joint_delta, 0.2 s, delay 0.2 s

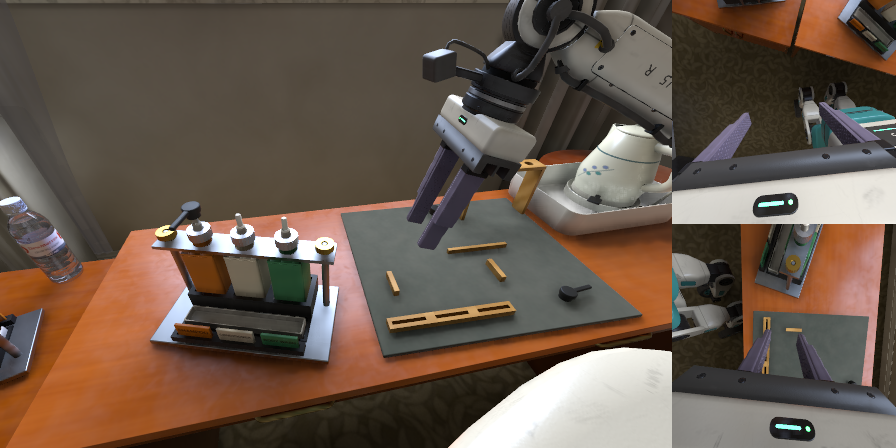R joints 125 86 -95 120 -66 99 -20, 346 -337 175, 14 23 -96, 86 -51 0, 48. L joints 6 137 33 100 -32 109 -147, 280 301 366, 0 0 -100, 0 -100 0, 128. Torso joints 210. Base. Head -34 37. Camera 142 -49 432, 66 -44 -61, -56 -83 0

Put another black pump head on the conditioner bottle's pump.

R516683514487454611321500 L500501500499500500500500 B500500500 E500500
